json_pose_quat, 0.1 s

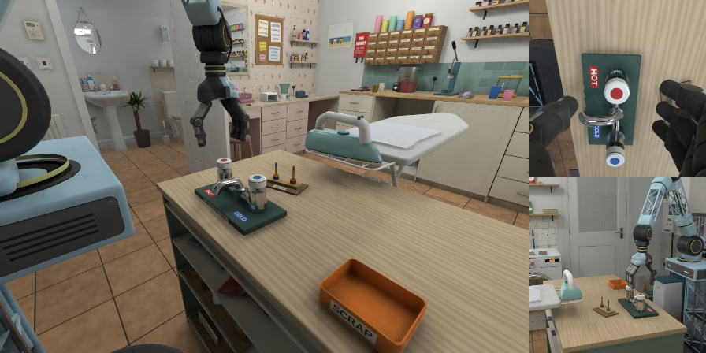R 514 211 193, 0 0 -100, 100 -6 0, 102, tips 0 -64 176, 30 61 178, 0 61 178, -30 61 178. Camera 129 -455 386, 59 70 -40, 76 -65 -1
{"arm": {"position": [0.514, 0.211, 0.193], "rotation": [0.001, 0.726, 0.687, 0.000], "gripper": 0.102, "thumb": [0.000, -0.064, 0.176], "index": [0.030, 0.061, 0.178], "middle": [0.000, 0.061, 0.178], "ring": [-0.030, 0.061, 0.178]}}

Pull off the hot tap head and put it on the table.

{"arm": {"position": [0.512, 0.208, 0.185], "rotation": [0.001, 0.723, 0.690, 0.000], "gripper": 0.099, "thumb": [0.000, -0.061, 0.176], "index": [0.030, 0.059, 0.178], "middle": [0.000, 0.059, 0.178], "ring": [-0.030, 0.059, 0.178]}}
